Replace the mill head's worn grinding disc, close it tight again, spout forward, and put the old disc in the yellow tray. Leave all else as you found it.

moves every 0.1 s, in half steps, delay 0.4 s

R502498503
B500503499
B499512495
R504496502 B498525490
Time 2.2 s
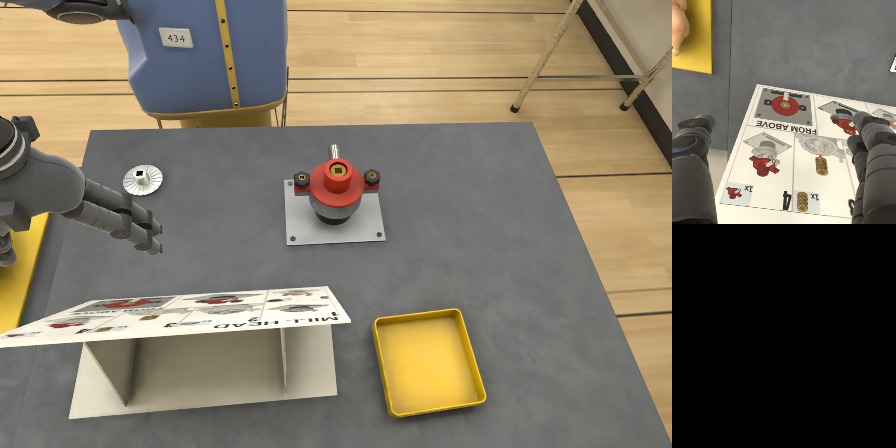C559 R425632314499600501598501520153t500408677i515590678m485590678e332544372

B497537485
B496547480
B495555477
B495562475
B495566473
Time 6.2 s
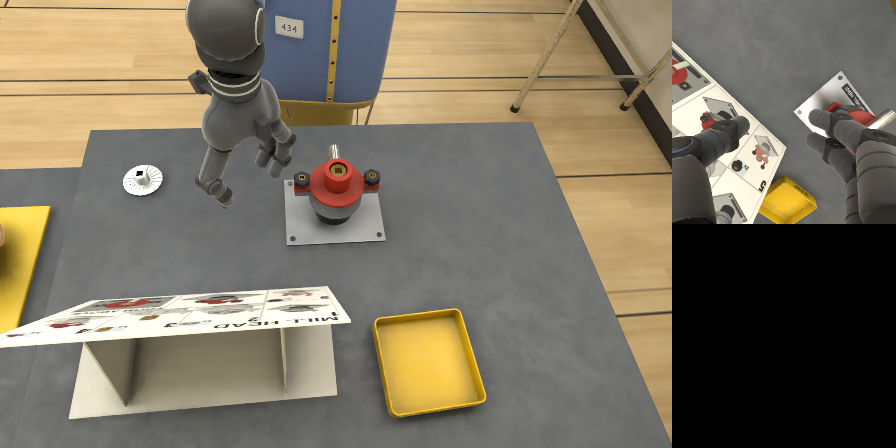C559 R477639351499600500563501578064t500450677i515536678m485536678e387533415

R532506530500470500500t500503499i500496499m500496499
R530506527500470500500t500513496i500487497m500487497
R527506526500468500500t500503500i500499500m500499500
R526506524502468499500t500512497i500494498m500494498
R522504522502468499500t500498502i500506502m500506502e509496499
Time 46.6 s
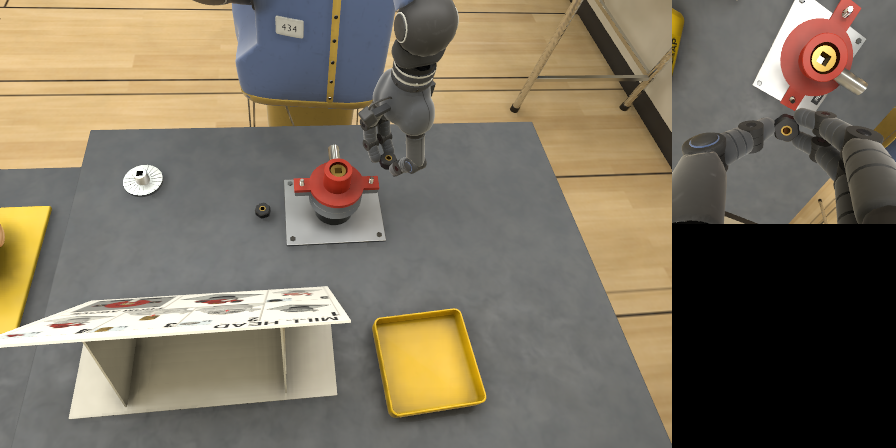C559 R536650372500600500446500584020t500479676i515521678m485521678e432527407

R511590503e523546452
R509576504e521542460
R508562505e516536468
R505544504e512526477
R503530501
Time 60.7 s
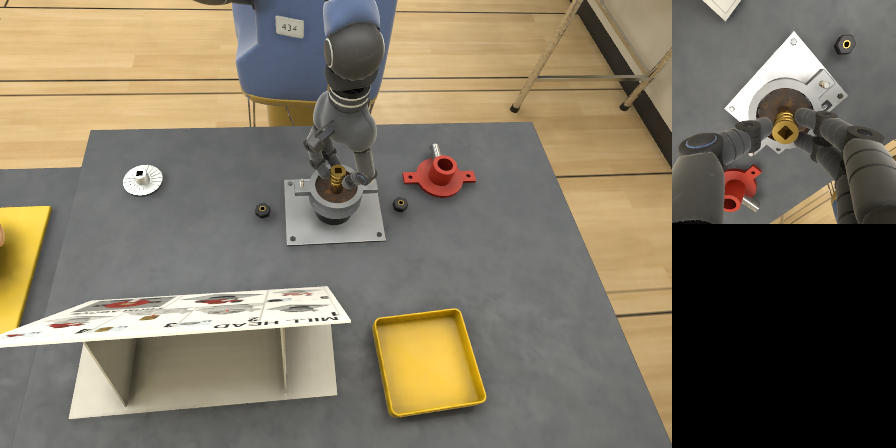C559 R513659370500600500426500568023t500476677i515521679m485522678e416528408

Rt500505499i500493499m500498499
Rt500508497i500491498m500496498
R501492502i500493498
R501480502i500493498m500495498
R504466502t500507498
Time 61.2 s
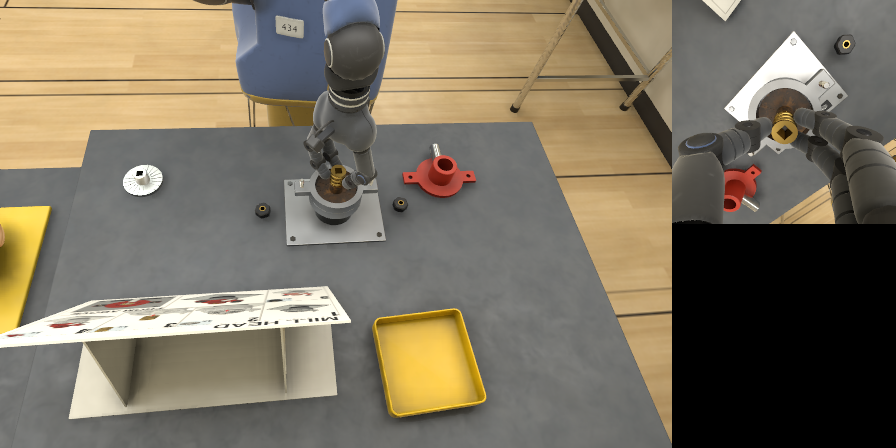C559 R512659370500600500426500568021t500475677i515520678m485518679e416528408

R504460502
R503466501i500492498e495488519
R501482502e497494511
R501494502t500508497m500495498e498500501
Rt500509497i500492497m500494498e498502497
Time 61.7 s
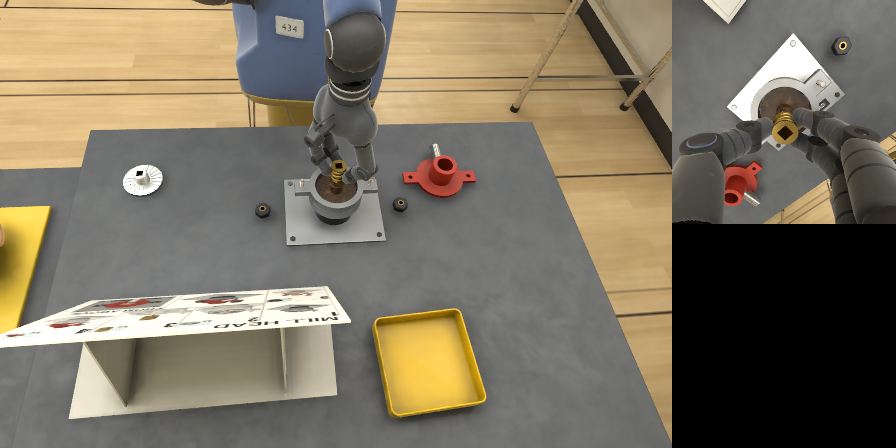C559 R513654370500600500426500567019t500477676i515519678m485517678e415527410

Rt500510497i500491497
R508496493
R516494476
R525496453
R537498432e547510473
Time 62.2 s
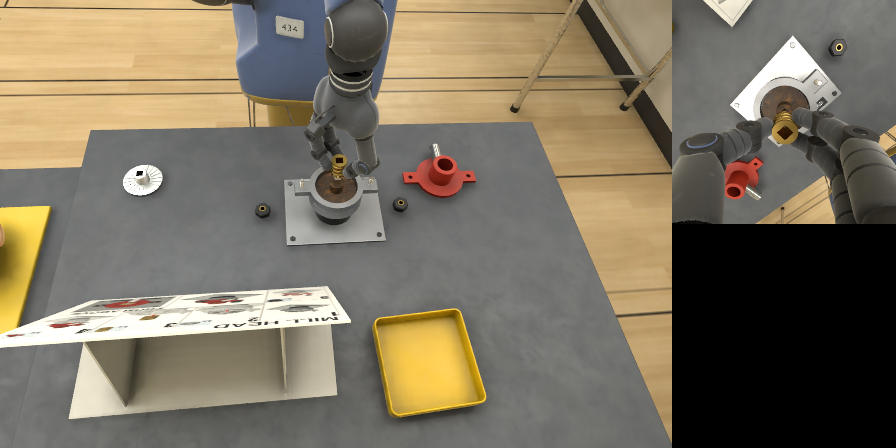C559 R512651370500600500426500568018t500477676i515518679m485517678e415525413

R542512422e556518465
R541532420e557528455
R536556430e550540447
R530574441497500499500e543546442
R525584453e538550443
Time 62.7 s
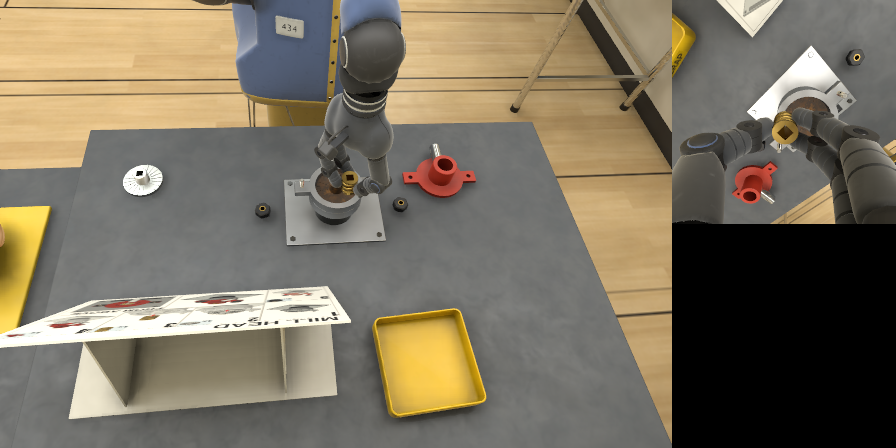C559 R518651358500600501426499568018t500477676i515518679m485517678e421526409

R522584459e532552444
R520576467e527550452
R515566475e521542460
R509552483e514534469
R504536495e507524477
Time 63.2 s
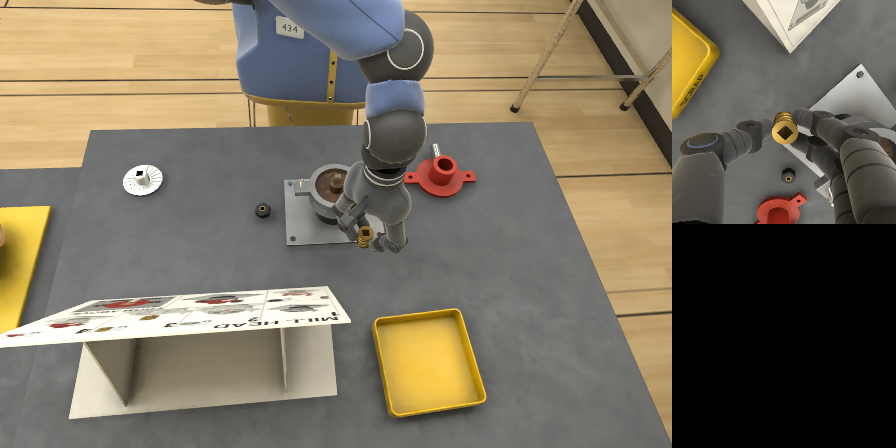C559 R526669341500600501426499567018t500477676i515518679m485517678e435536396

R501522502e501516486
Re500510493
hold
hold
R503498501
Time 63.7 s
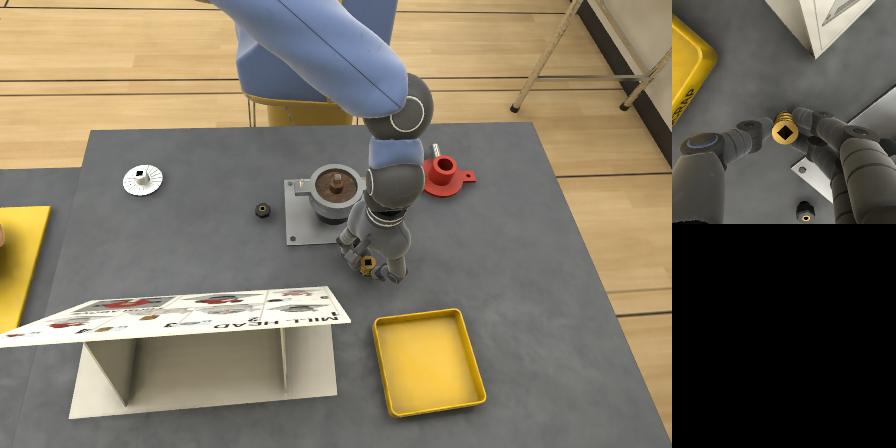C559 R529683336500600501426500567018t500477676i515518679m485517678e441545387

Rt500505499i500495499m500497499
Rt500499500i500499500m500499500
Rt500499500i500502500m500502500
Rt500498500i500503500m500503500
Rt500497500i500504500m500504500
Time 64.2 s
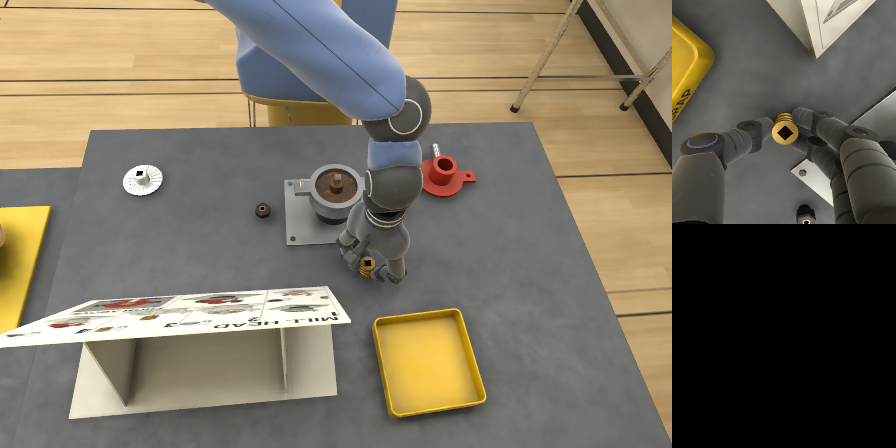C559 R529684336500600500426500567018t500477676i515518679m485517678e441546386

Rt500493500i500510500m500510500
Ri500508499
Rt500499500i500505499m500506500
hold
Rt500502500
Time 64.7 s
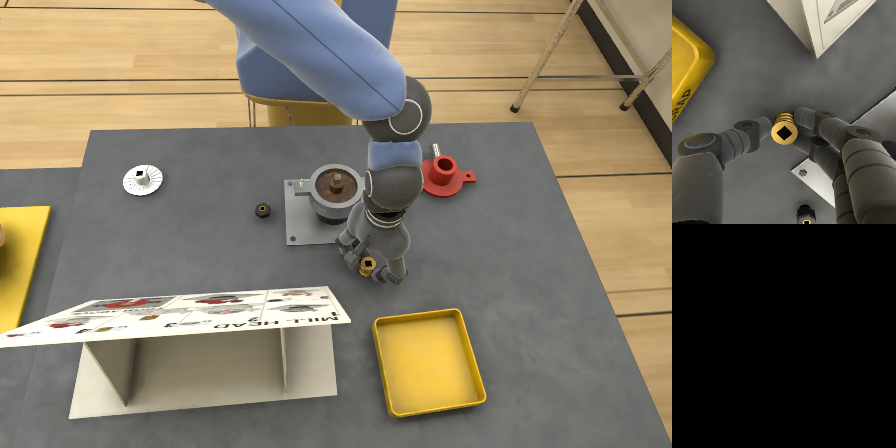C559 R529684336500600500426500567026t500473677i515522679m485520678e441546386

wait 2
R501478502t500503499i500498500m500498500
R500456504t500510497i500493498m500493498
R496434514t500504499i500498499m500498499
R492422526t500509497i500493498m500492498
R484414540t500496501i500501501m500502501e472452547
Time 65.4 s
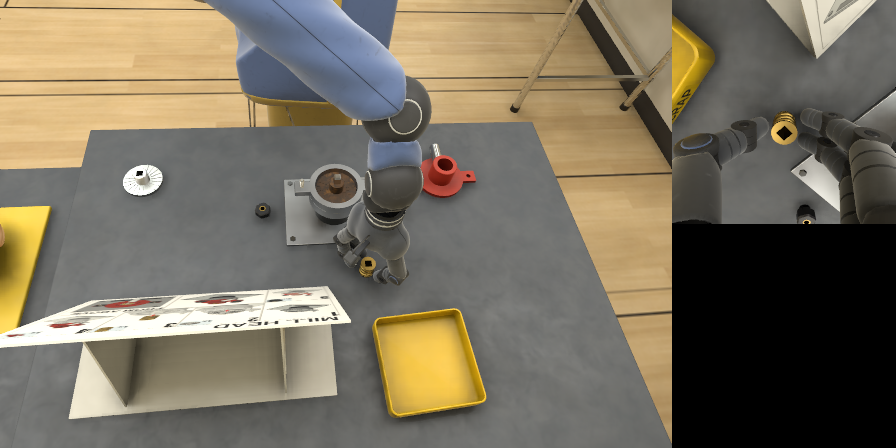C559 R529684336500600500426500567035t500471677i515528678m485528678e441546386

R479416552m500502501e465450551
R474422562t500494502e459454552
R471430566
R466450576
R464472584
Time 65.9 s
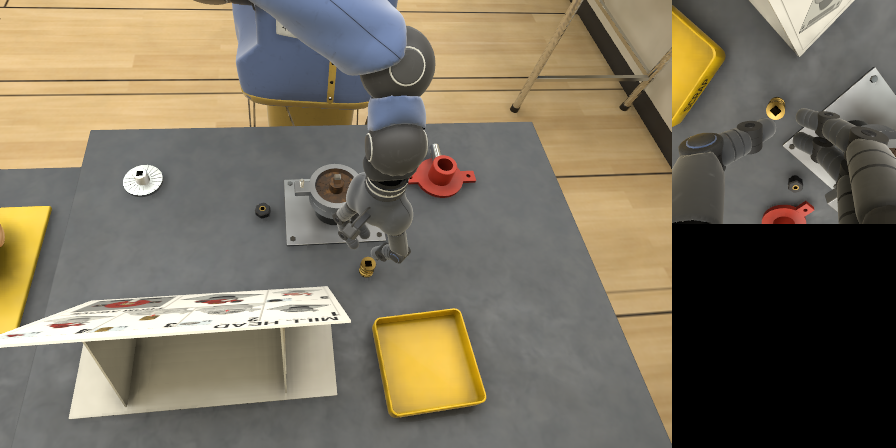C559 R526668340500600500426501568021t500479674i515522677m485521677e435537395

R461498583e447490524
R467520575e456498512
R480542549e476512491
R494552522e494522474
R501548506e503522470
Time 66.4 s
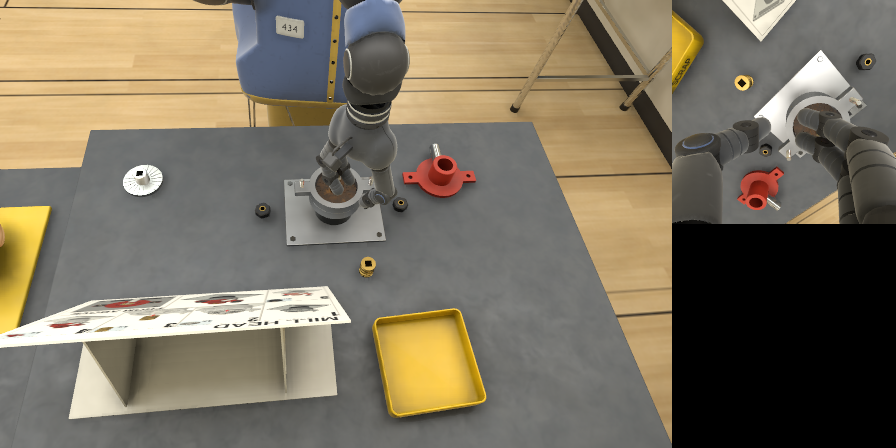C559 R518653359501600499426501568029t500473676i515525678m485525678e421527408

R502534503
R500516504
hold
R501498502
hold
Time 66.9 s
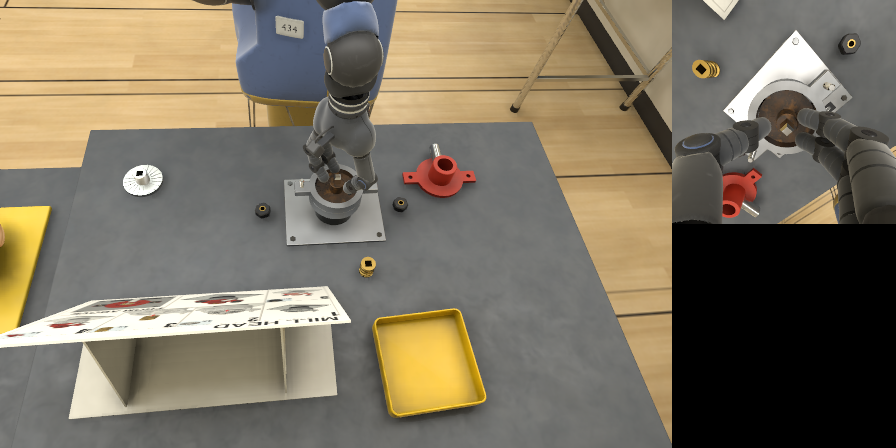C559 R513663369500600500426500568029t500473676i515525678m485525678e416529406

R503498501t500503500i500497500m500497500
Rt500504500i500496500m500496500
Rt500504500i500496500
Rt500504500i500496500m500496500
Rt500504500i500496500m500496500
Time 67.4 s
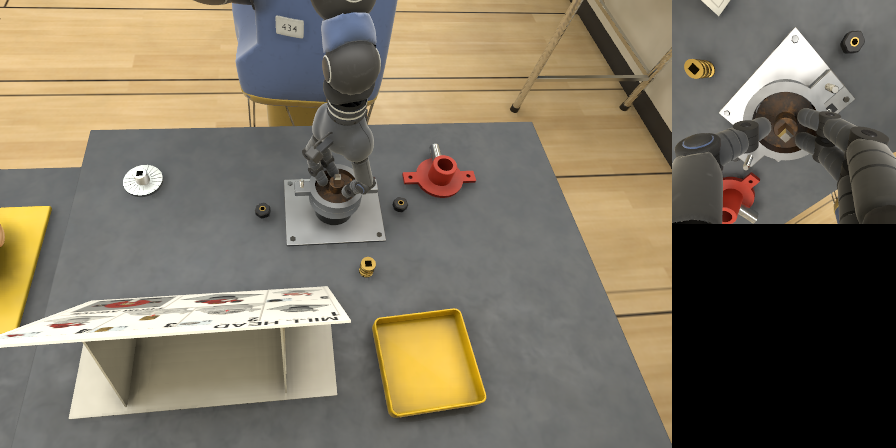C559 R512665370500600500426500567029t500473676i515525678m485525678e416530405

Rt500499500i500501500m500496500
Ri500501500m500499500
Rt500505498i500496499m500497499
Rt500511497i500492498m500494498
Rt500508498i500494498m500496498
Rt500507498i500494498m500495498
R501496502t500509497i500493498m500493498
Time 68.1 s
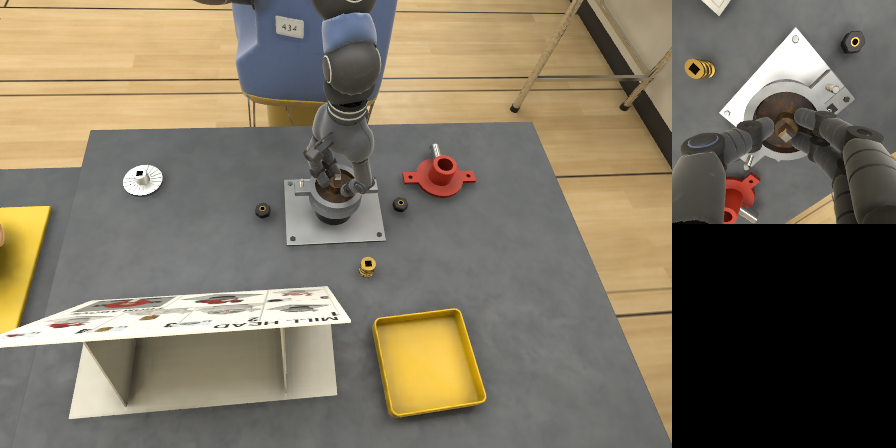C559 R513665370500600500426500567019t500478676i515520678m485519678e416530405

R501484502
R502468503
R502450503t500511496i500492497m500492497
R502438503t500512495i500491496m500491496
R502440503t500514495i500490496m500490496e495478531
R501448502e497482527
R503468501e499490514
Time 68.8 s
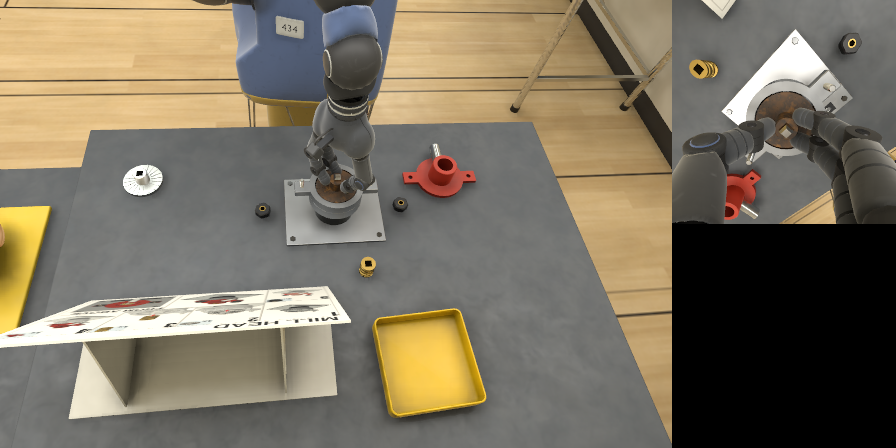C559 R513661369500600500426500568017t500479676i515519678m485518678e416529406

Re501498502
hold
hold
R511492484
R524490462
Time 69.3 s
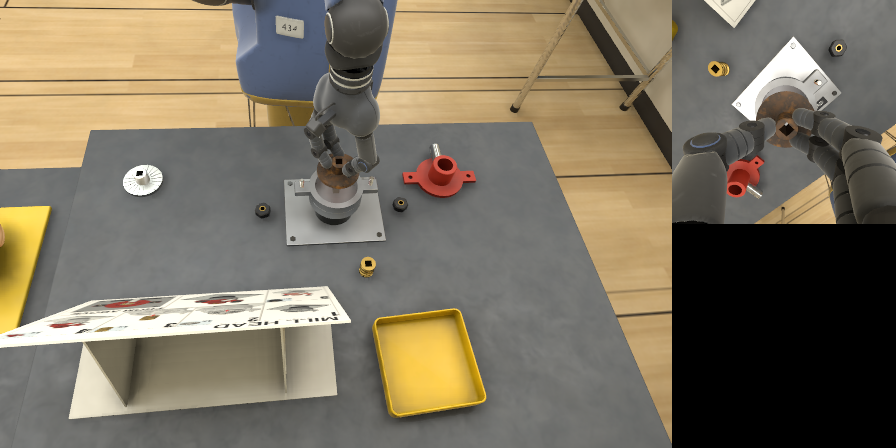C559 R513650369500600500426500568016t500480676i515519678m485518678e414525413

R540494437
R548502421e564516467
R553510409e573522462
R552516407e574528456
R552522407e575534454
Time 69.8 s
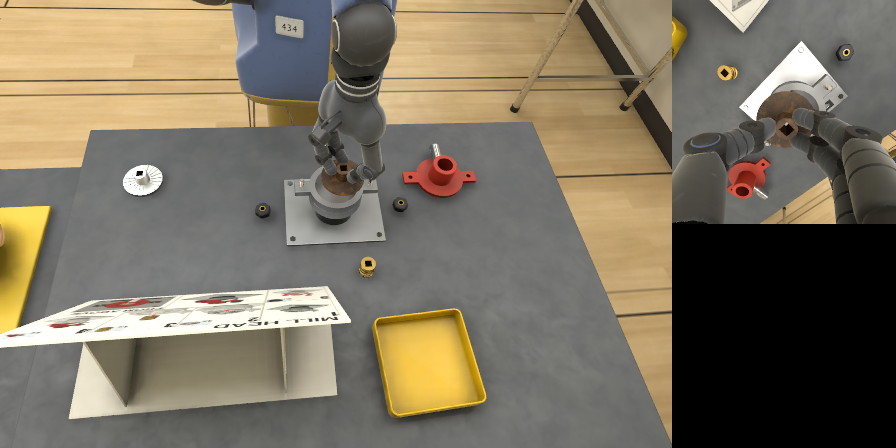C559 R517649362500600500426500567016t500480676i515519678m485518678e420526410

R552526407e578538454
R555528408e579542456
R555528408e580546458
R553528409e581550460
R553528409e583554460
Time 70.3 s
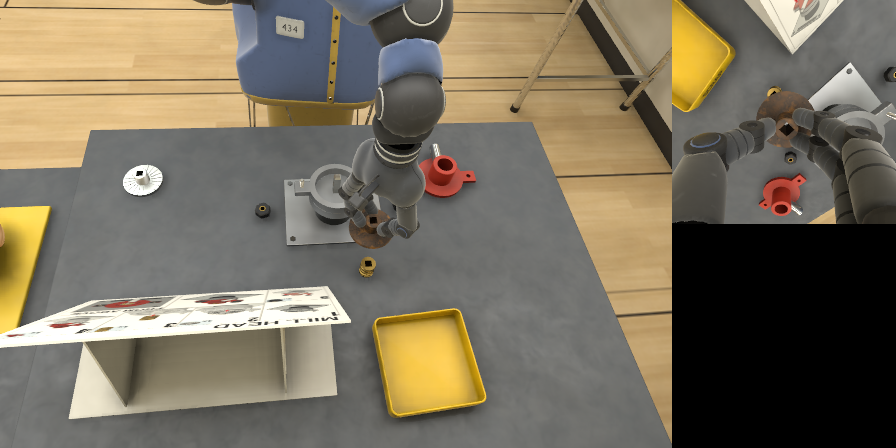C559 R529654339500600501426499567016t500480676i515519678m485518678e436531402

R553528409
R552526407e577578450
R548524416e565590445
R542522425e562590452
R533516441e554576466
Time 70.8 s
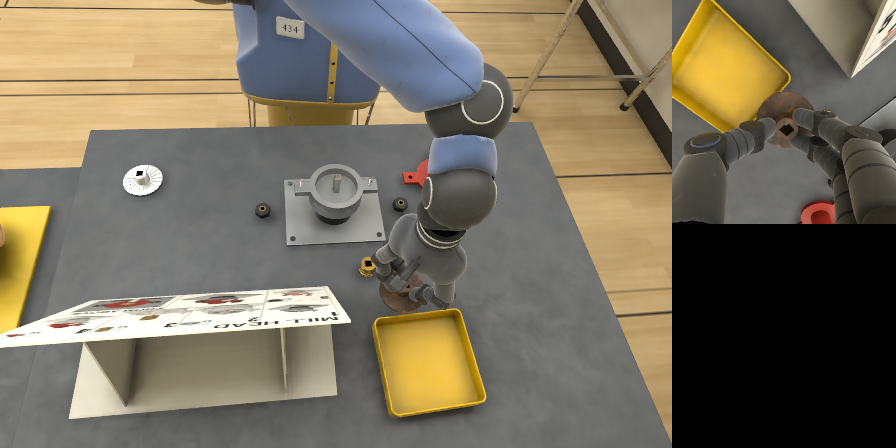C559 R542663315500600501426499567016t500480676i515519678m485518678e458543391

R525510460
R514502480
hold
hold
hold
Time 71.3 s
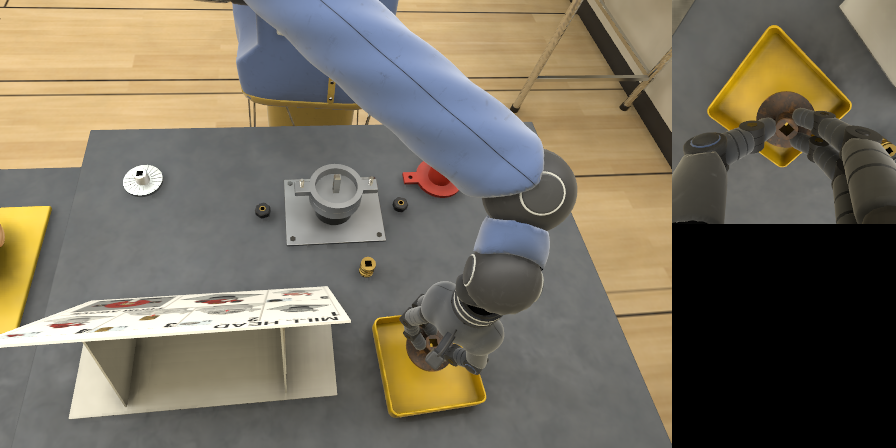C559 R553669295500600501426500567016t500480676i515519678m485518678e476563380

hold
hold
R499496503
R497496502
hold
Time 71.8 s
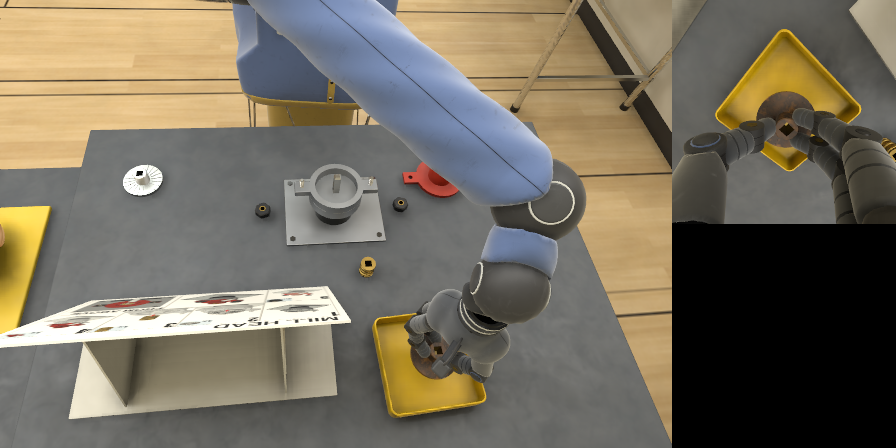C559 R554670293500600500426500567016t500480676i515519678m485518678e479565379

hold
hold
R502512503
R502530503
R499542503
R499542503e493536476
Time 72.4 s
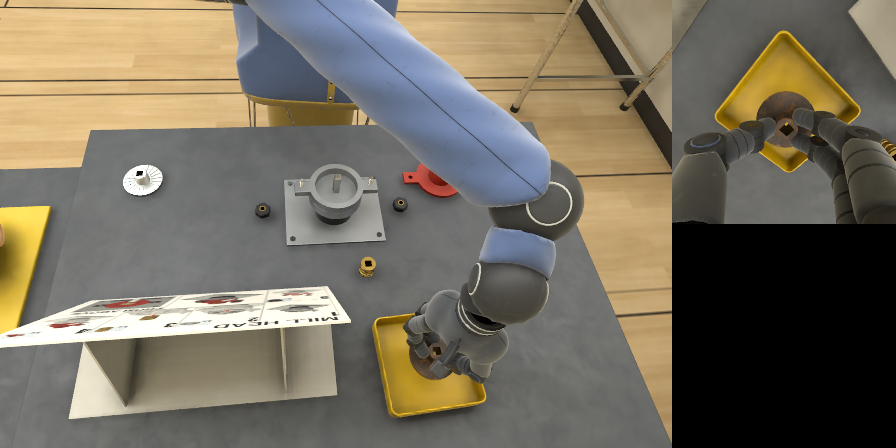C559 R554670293500600500426500567016t500480676i515519678m485518678e478565379

R501532502e493538476
R501520502e496532481
R501506502
R500498504
hold
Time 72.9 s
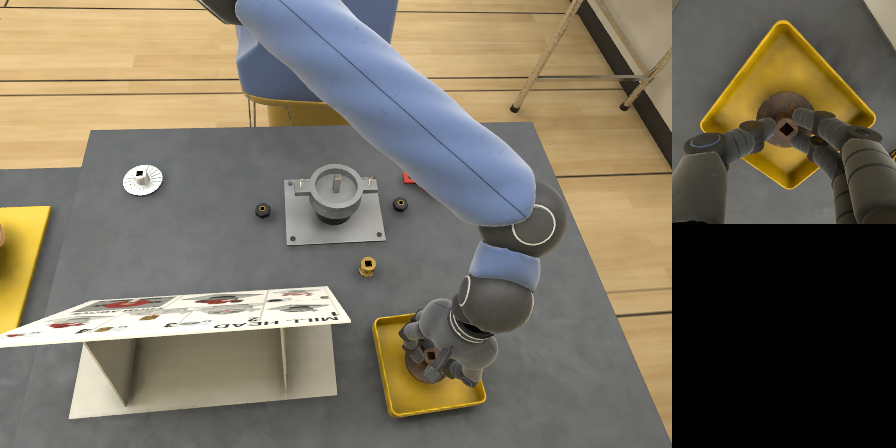C559 R554680293500600500426500567016t500480676i515519678m485518678e477570376

hold
R500500500t500510496i500492498m500492497
Rt500503499i500497499m500497499
R499498503t500499500i500501500m500501500
Rt500498500i500502500m500502500
